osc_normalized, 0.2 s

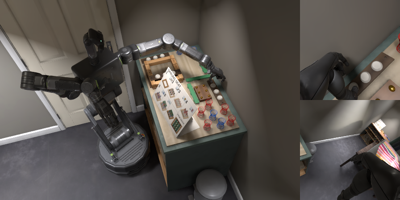R 399 -175 463, 0 0 -100, 100 0 0, 96, tips 15 -12 123, 21 106 124, 4 106 125, -13 107 122, -28 104 102. L 473 706 114, 9 -8 -99, -67 -74 0, 42, tips 15 -8 117, 15 -86 118, 6 -44 74, -10 -40 66, -22 -39 59. Base. Camera 1188 -463 1607, -50 36 -79, 66 75 -8

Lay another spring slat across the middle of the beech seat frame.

[0.000, 0.000, 0.000, 0.000, 0.000, 0.000, -1.00, 0.000, 0.000, 0.000, 0.000, 0.000, 0.000, 0.000, 0.000, 0.000, 0.000, 0.000, 0.000, 0.000, 0.000, 0.000, 0.089, -0.047, -0.153, -0.052, -0.032, 0.232, 0.13, 0.000, 0.000, 0.000, 0.000, 0.000, 0.000, 0.000, 0.000, 0.000, 0.000, 0.000, 0.000, 0.000, 0.000, 0.000, 0.000, 0.000, 0.000]
